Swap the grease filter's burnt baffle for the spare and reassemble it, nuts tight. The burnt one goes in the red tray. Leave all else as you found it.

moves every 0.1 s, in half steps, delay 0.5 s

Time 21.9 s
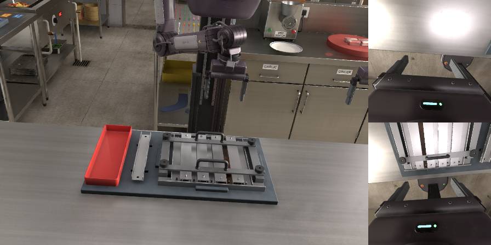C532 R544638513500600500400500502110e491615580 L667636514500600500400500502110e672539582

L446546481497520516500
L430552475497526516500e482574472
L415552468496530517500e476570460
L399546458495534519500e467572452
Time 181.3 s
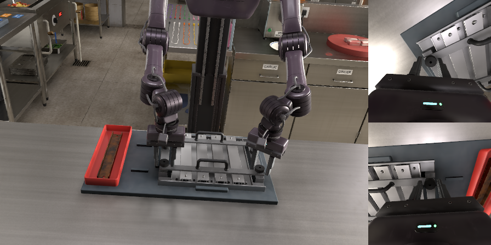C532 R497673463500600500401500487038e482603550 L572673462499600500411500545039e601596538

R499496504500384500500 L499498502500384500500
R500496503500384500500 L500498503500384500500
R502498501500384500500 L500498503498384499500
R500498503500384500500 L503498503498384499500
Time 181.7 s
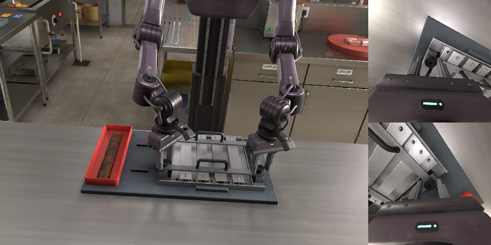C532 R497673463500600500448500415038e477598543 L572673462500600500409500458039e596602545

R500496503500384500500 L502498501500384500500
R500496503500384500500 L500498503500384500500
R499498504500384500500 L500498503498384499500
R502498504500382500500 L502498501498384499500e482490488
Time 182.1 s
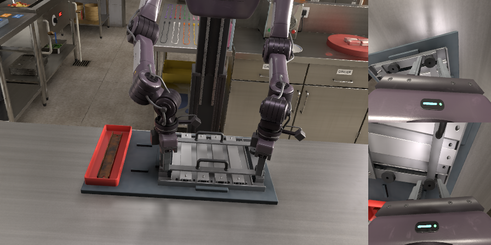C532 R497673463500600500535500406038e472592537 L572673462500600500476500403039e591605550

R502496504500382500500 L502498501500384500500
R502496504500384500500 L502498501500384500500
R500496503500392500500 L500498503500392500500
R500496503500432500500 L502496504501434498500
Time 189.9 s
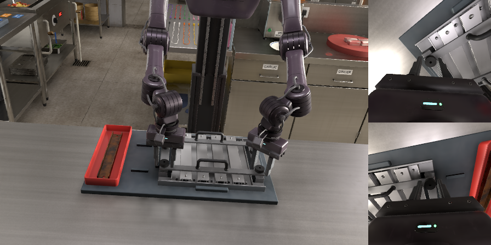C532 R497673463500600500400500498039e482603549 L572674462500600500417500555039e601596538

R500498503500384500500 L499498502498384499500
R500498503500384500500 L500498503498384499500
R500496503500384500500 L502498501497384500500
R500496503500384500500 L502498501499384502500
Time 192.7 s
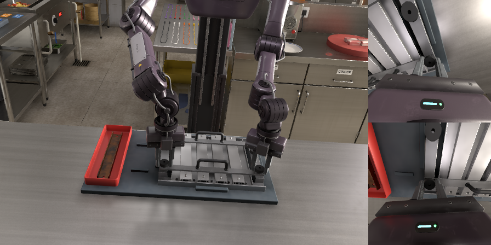C532 R496673463500600500599500514028e469583531 L571673462500600500589500455028e584604550

R503498503500610500500 L506498502500610500500e524490481
R503498503500610500500 L506498502498610499500
R503498503500610500500 L506498502498610499500
R503498503500612500500 L504498501498610499500
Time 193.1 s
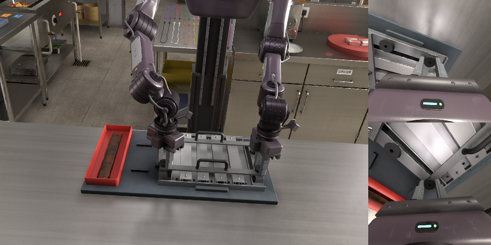C532 R496673463500600500568500427028e470588534 L571673462500600500515500401028e588605551

R503498503500612500500 L504498501498610499500
R503498503498610499500 L504498501498610499500
R503498503498610499500 L504498501498612499500
R503498503500610500500 L504498501498612499500
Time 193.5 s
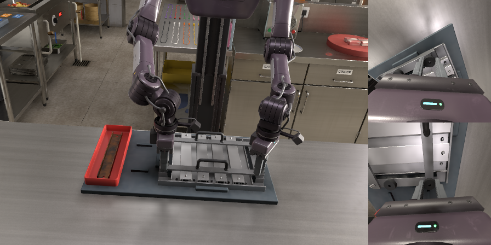C532 R496674463500600500491500400028e472592538 L571673462500600500436500424028e592605549

R503498503500610500500 L504498501498610499500e523464457
R503498503500610500500 L504498501498610499500
R503498503500610500500 L504498501498612499500
R503498503498612499500 L503498503498612499500
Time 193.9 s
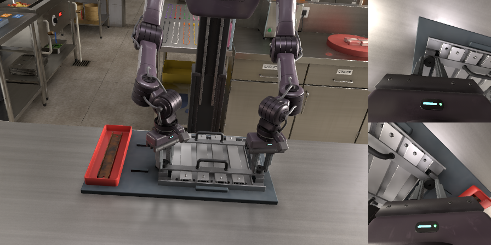C532 R496674464500600500419500441028e476598543 L571673462500600500400500498028e596602544

R503498503498612499500 L503498503498612499500
R502498501500610500500 L503498503498612499500
R502498501500612500500 L503498503498612499500
R502498501500612500500 L503498503498612499500
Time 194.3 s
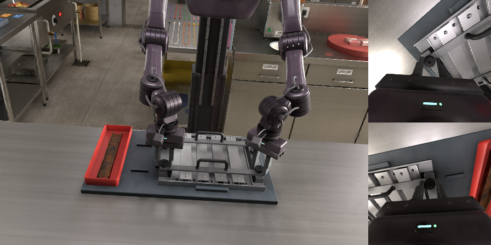C532 R496674464500600500402500521028e482603549 L571674462500600500432500573028e601595537

R502498501500610500500 L503498503498610499500
R500498503500596500500 L503498503498598499500
R500498503499584502500 L503498503498584499500
R500498503499578502500 L503498503498578499500
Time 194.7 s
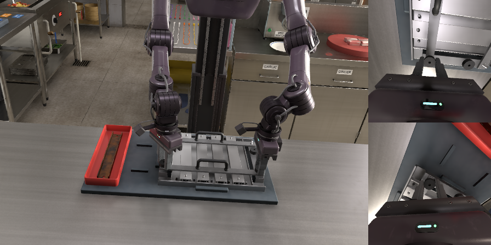C532 R496674463500600500451500587028e486605553 L571674462500600500510500600028e604590532

R502498504500572500500 L503498503498572499500
R502498504500546500500 L503498503500546500500
L502498504500520500500
hold
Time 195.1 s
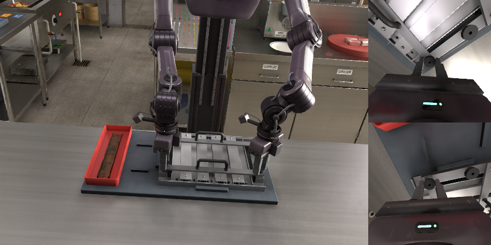C532 R496674463500600500524500597028e490606553 L571674462500600500576500565028e605585528

hold
R499498504500502500515 L503498505498502499515
hold
hold
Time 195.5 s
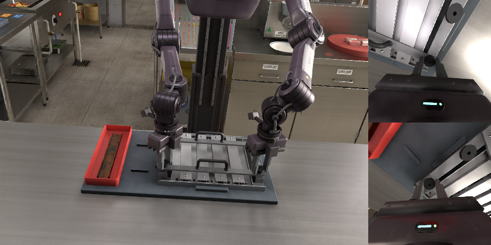C532 R497674463500600500560500580029e492605552 L572674462499600500595500531029e605583527

hold
hold
L496498502
R500498500499486502500 L496498502500474500500
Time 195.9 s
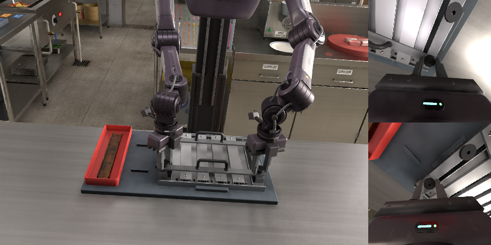C532 R497674463501600500561500579028e492605553 L572674462500600500596500529029e605583527

R502498501499460502500 L499498502500430500500
R499498504500444500500 L500498503500400500500
R497496503500438500500 L501498506500390500500
R499498502500438500500 L499496504499390502500
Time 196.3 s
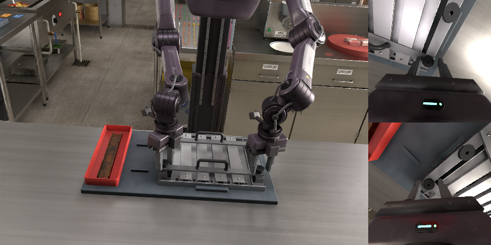C532 R497674464500600500561500579043e493605552 L572674462500600499596500529044e606583527

R500498503500438500500 L499498504499390502500e490522515
R500490503500438500500 L501490506500390500500
R499476504500438500500 L499478507500390500500
R500464516500438500500 L499466517500390500500
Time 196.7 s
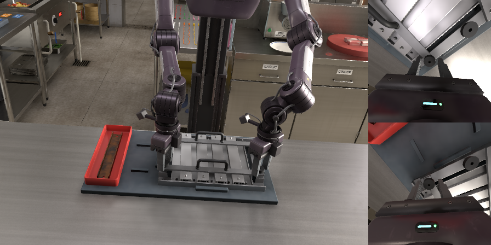C532 R497674464500600500534500594043e491605553 L572674462500600500566500575044e605585528

R499456536500438500500 L499460538502390501500
R498460558501440498500 L498464558500392500500e471554557
R497476578501444498500 L497478578500396500500e446562577
R497494588500444500500 L498494587500398500500e426566605
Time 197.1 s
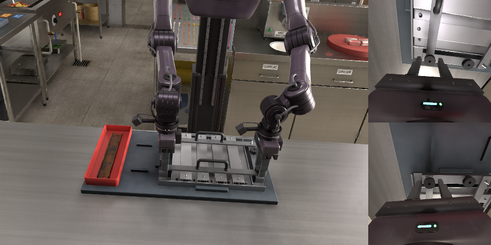C532 R497672464500600500486500599043e489606554 L572672462500600500487500599044e604590532

R497510586500442500500 L501508587500394500500e441560625
R499522570500440500500 L502516577503390500500e480542608
R502528541500438500500 L500522547500390500500e512522567
R501526514503448500500 L500522518500408500500e522510533
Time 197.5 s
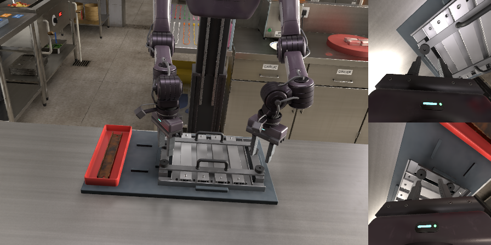C532 R497665470500600500447500585043e487610562 L572666469500600499424500565044e601599541

R500516503503472500500 L502514504500452500500e511504512
hold
hold
hold
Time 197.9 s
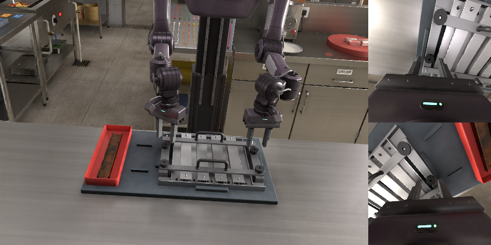C532 R496666488500600499415500553043e487615578 L572667487500600500401500489044e589612567

hold
hold
R500500500 L498500499
hold
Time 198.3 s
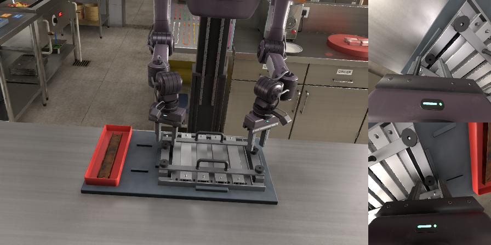C532 R496670490500600500405500531043e487615579 L573670489500600500414500449044e592614571

L499498502
R499498502
hold
hold
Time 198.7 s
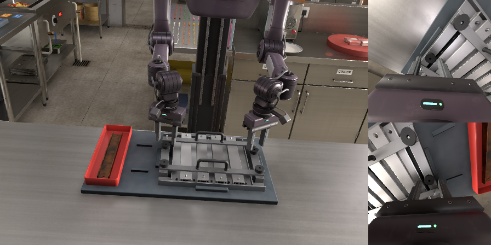C532 R496670490500600500405500531043e487615579 L572670489500600500414500449044e592614572

R500508503 L499508502
R502518504 L497518503
R502524504 L500522503
R500524503 L500522503
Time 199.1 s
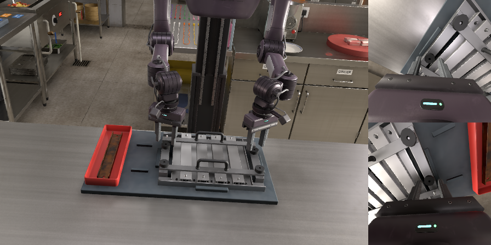C532 R496670490500600500405500531043e487615579 L572670489500600500414500449044e592614571

R499514502 L500514503
hold
hold
hold
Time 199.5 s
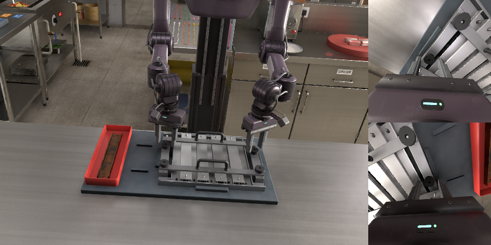C532 R497673490500600500405500531043e486615579 L572673489500600500414500450044e594614571

hold
hold
Re502500504
hold
hold
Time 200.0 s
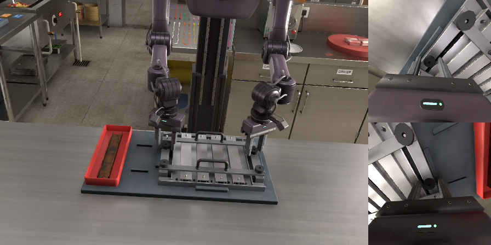C532 R496675490500600500405500531043e485615579 L572675489500600500414500449044e596614571

L502500501
hold
Re508500496
hold
Re510498490
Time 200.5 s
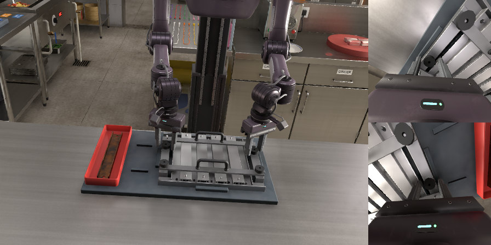C532 R496675490500600500405500531043e485615580 L572675489500600500414500450044e596614571

hold
Re510496482
Re512496476
Re514496477 L499498502
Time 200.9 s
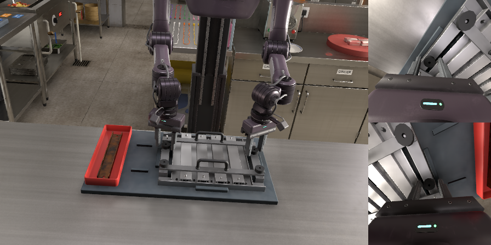C532 R496675490500600500405500531043e486615580 L572675489500600500414500450044e596614571

R500498503500500500460 L499498502500498500460
R500498503500500500460 L500498503500498500460
R500500503500500500460 L500498503500500500460
hold
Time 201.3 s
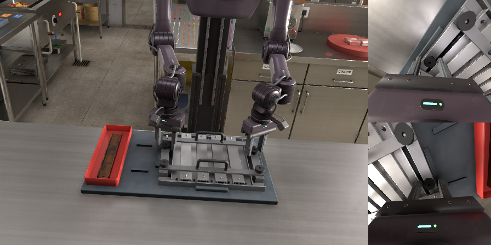C532 R496675490500600500405500531043e487615578 L572675489500600500414500450044e596614571

hold
R499498502499500502465
L502498501500500500469
hold
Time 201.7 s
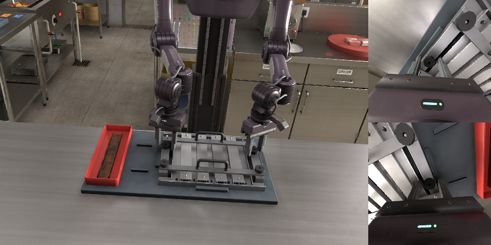C532 R497675490501600500405501531043e489614576 L572675489500600500414500449044e596614571

R499492504500486500500 L499492504
R500480510500462500500 L500480510
R501470527500446500500 L500470526
R502464548500440500500 L499464548
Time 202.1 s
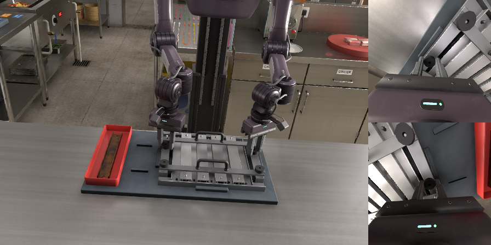C532 R497675490500600500405500531028e489614576 L572675489500600500414500449029e596614571

R501470558500440500500 L498468558
R503480549501440498500 L500480550
R503494531501454498500 L501494530
R502506510500478500500 L502506510
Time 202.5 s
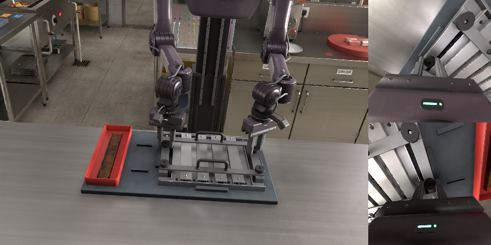C532 R497673491500600500402500518028e487615578 L572673490500600500414500449028e595614572

R501510498 L503510500
R501506498 L501506498
R500502503 L499502502
hold
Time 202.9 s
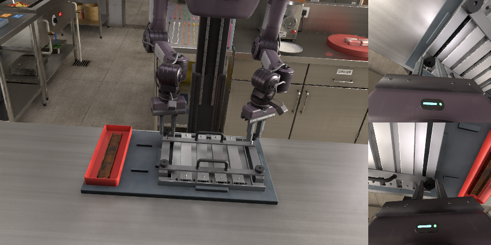C532 R497667502500600500404500472028e481616588 L572667500500600500414500449028e589615583

hold
hold
L502500501
hold
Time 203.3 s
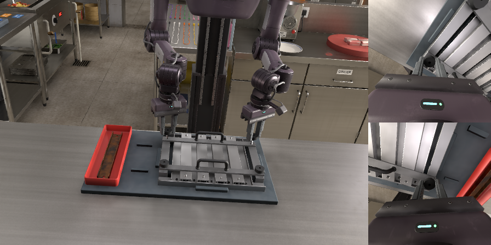C532 R497669502500600500407500462028e481616590 L572669501500600500414500449028e590615583

hold
R499500502
hold
L502500501
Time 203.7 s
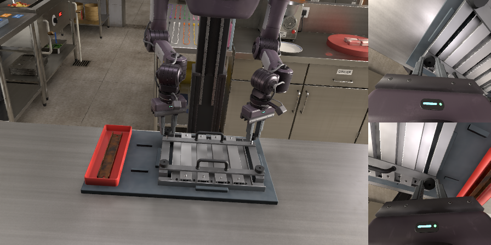C532 R497669503500600500407500463028e481616590 L572669501500600500414500449028e590615584

R502498501
hold
hold
R499502502 L497502503
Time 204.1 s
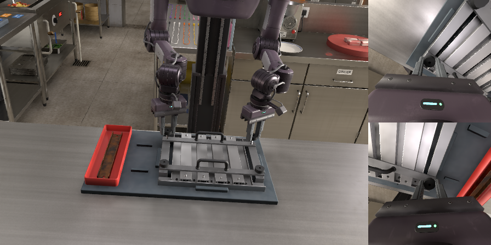C532 R497669502500600500407500463028e482616590 L572669501500600500414500449028e590615584

R497506503 L497508503
R499508504 L500510503
R500508503 L500508503
hold
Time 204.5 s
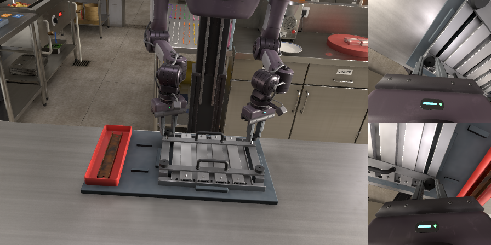C532 R497669502500600500407500463028e482616590 L572669501500600500414500449028e590615584

hold
hold
hold
hold
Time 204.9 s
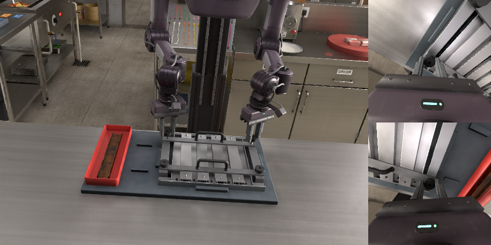C532 R497671503500600500407500463028e482616590 L572671501500600500414500449028e592615583

hold
L499498502
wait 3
R500506503500508500500 L500504503500506500500
R500512503500520500500 L500510503500520500500
R500508500500550500500 L502508501500558500500
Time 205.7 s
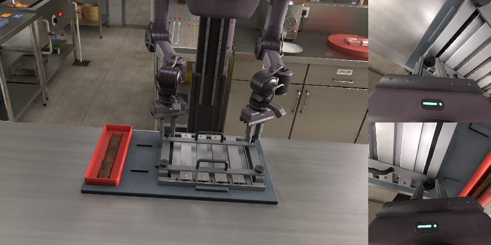C532 R497671503500600500407500463028e482616590 L572671501500600500414500449028e592615583

R502502501500580500500 L500504503500596500500
R500502500500592500500e503498474 L500502503500612500500
R500502500500596500500 L500502503500616500500e501498486
R500502500500596500500 L499502502500616500500e504500498
R500502500500596500500 L500502503500616500500e504500498
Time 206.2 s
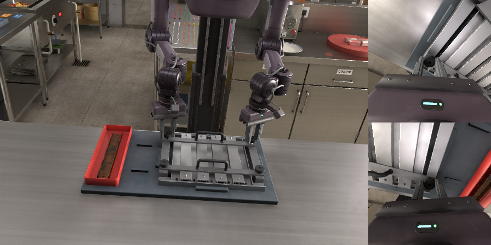C532 R497673503500600500405500469028e483616590 L572672501500600500411500455028e593615583

R500502500500596500500 L500502503500616500500e503500497
R499502502500596500500e507498485 L500502503500616500500e501500498
R499502502500598500500e505500494 L500502503500616500500e504500498
R499502502500598500500e504500498 L500502503500616500500e504500495
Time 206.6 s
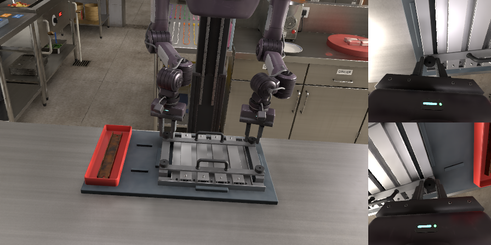C532 R497673503500600500406500534028e483616586 L572673501500600500405500532028e593615579

R499502502500596500500e504500498 L500502503500616500500e503500497
R499502502500596500500e504500498 L500502503500614500500e504500498
R499502502500598500500e504500498 L500502503500616500500e505500497
R499502502500598500500e504500501 L500502503498616499500e505500497
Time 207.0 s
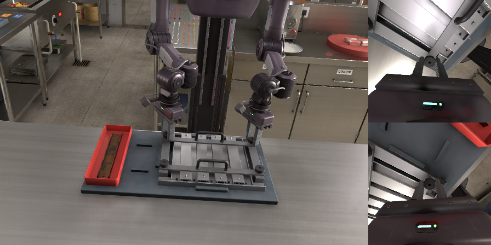C532 R497673503500600500444500583028e484615582 L572673501500600500455500589028e593615579

R497502503500596500500e504500498 L500502503498616499500e507500498
R497502503500596500500e506500499 L500502503500616500500e504500498
R499502504500596500500e506500499 L500502503500616500500e504500498
R500502503500598500500e504500498 L500502503500616500500e507500498
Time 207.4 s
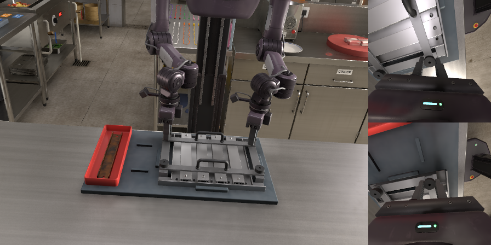C532 R497673502500600500514500599028e484615582 L572673501500600500540500592028e593615579

R500502503500598500500e504500498 L500502503500616500500e504500495
R500502503500590500500 L500502503498608499500
R500502503500556500500e505500497 L502502501500566500500e505500491
L502502501500522500500
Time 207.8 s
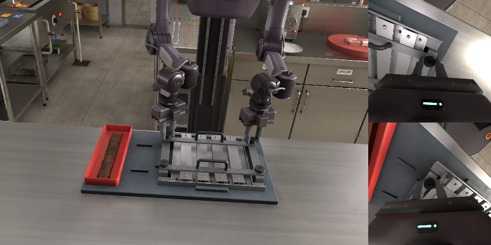C532 R497673502500600500582500557028e484615582 L572673501500600500599500516028e593615579

hold
hold
R500500503500494500510 L500500503500494500510
R500500503500480500500 L500498503500480500500
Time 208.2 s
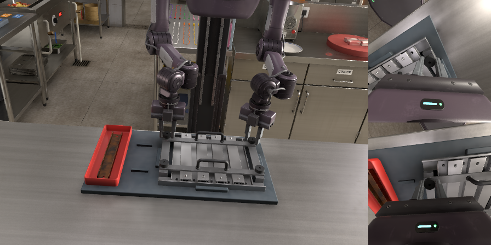C532 R497673502500600500600500497028e484615581 L572673501500600500583500444028e593615578

R500500503500442500500 L500498503500440500500
R500500503500402500500 L500498503500402500500
R500498503500384500500 L500498503500386500500
R500498503500382500500 L500500503500382500500
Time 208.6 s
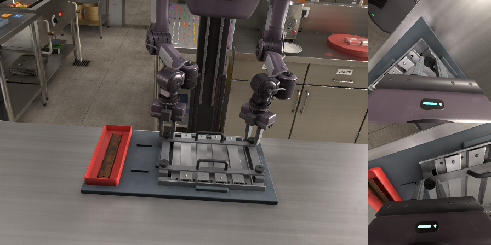C532 R497673502500600500598500481028e484615582 L572673501500600500570500429028e593615578

R502498501500384500500 L500498503498382499500
R500498500500384500500 L502498501498384499500
R499498502498384499500 L500498500500384500500
R500500503498384499500 L499500502500384500500
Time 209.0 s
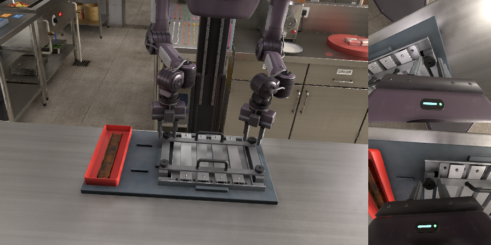C532 R497673502500600500597500523038e483615585 L572673501500600500593500464038e593615581

R502500501500384500500 L500500503500384500500
R500498503500384500500 L502500501500384500500
R500498503500384500500 L499500502500384500500
R500500500500384500500 L500498503498384499500
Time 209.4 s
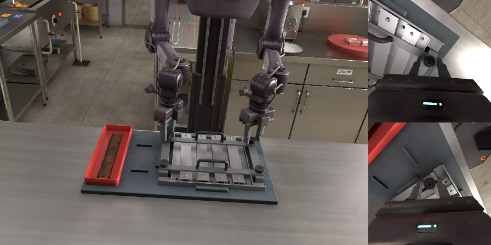C532 R497673502499600500542500591038e483616589 L572673501500600500586500551038e595616586

R500500500500382500500 L502498501498382499500
R500498503500382500500 L500498500500382500500
R500498503500384500500 L500498500500384500500
R502500501500384500500 L500500503500384500500
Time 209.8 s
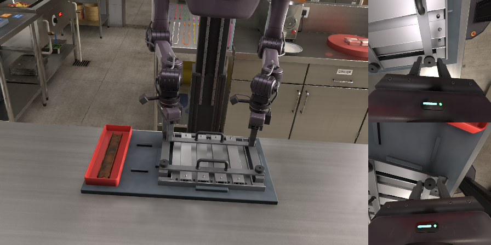C532 R497673502500600500455500590038e483616592 L572673501500600500514500599038e596616588

R502500501500384500500 L500500503500384500500
R499498502500384500500 L500498503500384500500
R499498502500384500500 L500498503500384500500
R500500503500384500500 L500500500500384500500e493498474
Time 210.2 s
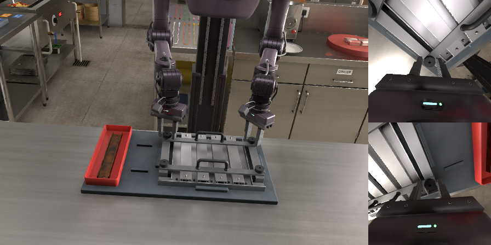C532 R497673502500600500402500521038e485616592 L572673501500600500431500572038e597616588

R502498501500382500500 L500500500500382500500
R502498501500382500500 L499498502500382500500
R500500503500384500500 L500498503500384500500
R500498503500384500500 L500498503500384500500
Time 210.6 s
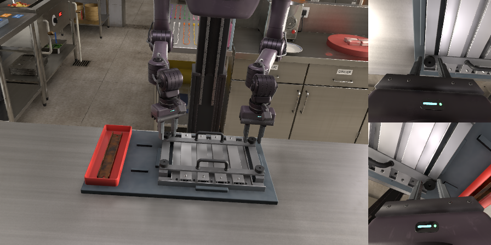C532 R497673502500600500423500436038e486616590 L572673501500600500400500491038e598616586

R500498503500384500500e501498483 L500500503500384500500e494498485
R499498502500384500500e500500497 L502498501500384500500e498500496
R500498503500384500500e498500499 L502498504500384500500e501500498
R502498504499382502500e498500496 L502498504500382500500e498500499
